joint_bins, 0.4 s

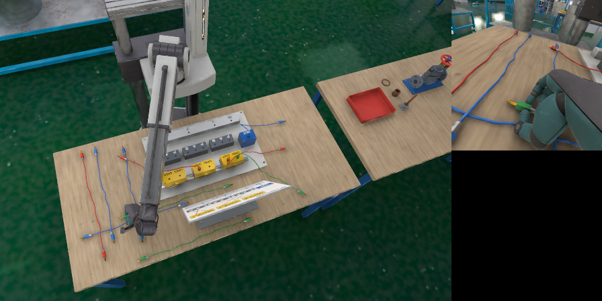R joints 25 72 306 146 103 -10, 605 -405 797, -6 -44 -90, -100 9 3, 0, tips 18 33 104, 19 58 104, 6 35 84, -8 31 76, -18 32 68. Torso joints 708. Base. Camera 1043 -196 2276, -38 23 -90, 35 93 9

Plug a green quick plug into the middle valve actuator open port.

128 131 125 128 131 126 0 128 130 128 128 127 127 128 127 124 128 127 125 129 127 124 128 128 128 128
